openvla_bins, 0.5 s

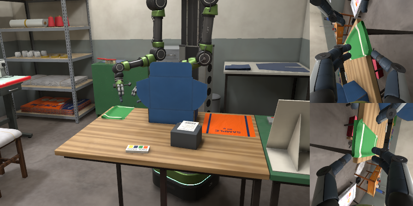R -230 -41 1823, 18 72 -66, 7 -68 -73, 48, tips 0 -33 145, 12 32 147, -12 32 147. L -125 -36 1794, -68 65 -34, 42 73 55, 47, tips 0 33 146, 12 -32 147, -12 -32 147. Base. Camera 1344, -2 -95 -30

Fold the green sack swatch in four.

127 144 131 108 129 125 94 128 129 128 128 127 128 128 127 128 124 144 132 114 123 144 94 128 128 128 128 128 128 128 129 128 128 128 128
